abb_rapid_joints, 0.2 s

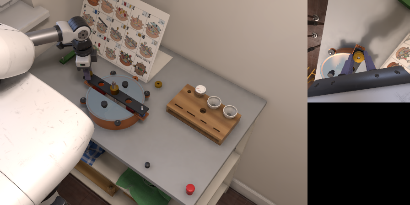R joints -92 99 95 117 84 81 29, 601 248 932, 0 0 -100, 79 61 0, 31. Torso joints 672. Base. Camera 10 -496 1949, 49 36 -80, 59 -80 1
MoveAbsJ [-92.4,99.1,95.2,116.7,84.2,81.4,28.8], vmax, fine, tool0;
g_MoveTo 30.5;
Set_torso [671.6];
Set_base [0.0,0.0,0.0];

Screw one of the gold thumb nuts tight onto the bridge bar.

MoveAbsJ [-92.3,98.1,94.6,116.7,84.8,82.3,59.5], vmax, fine, tool0;
g_MoveTo 0.4;
